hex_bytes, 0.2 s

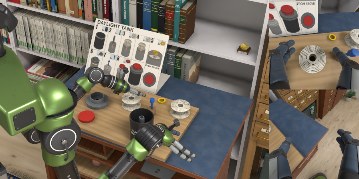R 182 1170 1228, 72 66 22, 29 0 -96, 124, tips 0 -71 145, 12 70 146, -12 70 147. L -15 1207 1642, 51 63 58, 75 0 -66, 104, tips 0 61 145, 12 -60 146, -12 -60 146. Camera 1313, 0 59 81, 100 1 0

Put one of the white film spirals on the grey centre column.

80080080080080080004C8008008008008008008008008007F88008078008008002D2800800800800800800800800800
